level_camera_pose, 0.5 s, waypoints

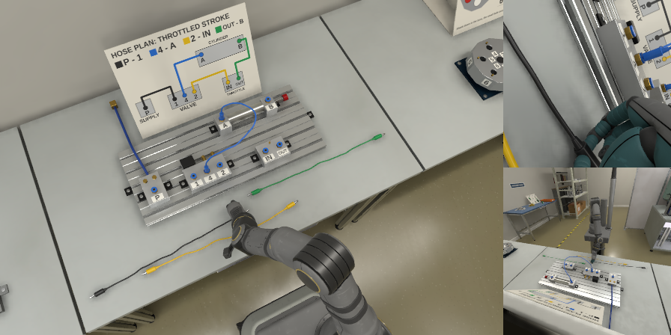R 22 1198 339, 27 95 16, -50 0 87, 0, tips 15 29 89, 16 48 91, 5 36 58. Camera 2048, 4 92 38, 100 -4 0
R505799335527595516450500587000t500500500i500500500m500500500

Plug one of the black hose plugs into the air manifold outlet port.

R503794335515598513453496588000t502516492i504483489m500500496
